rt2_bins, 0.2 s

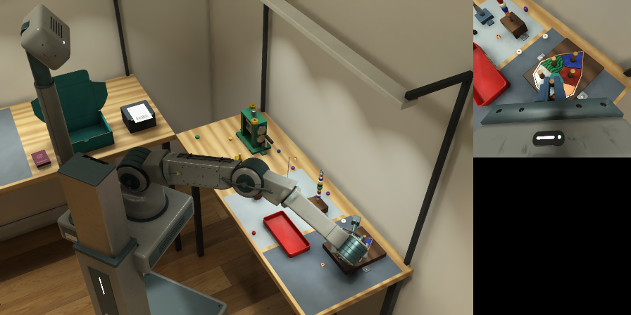R 235 -661 63, 65 16 -75, 25 -97 0, 8. Base. Camera -909 -839 1417, 67 34 -66, 45 -89 0

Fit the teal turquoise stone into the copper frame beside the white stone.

0 128 128 124 128 128 129 255 128 128 128
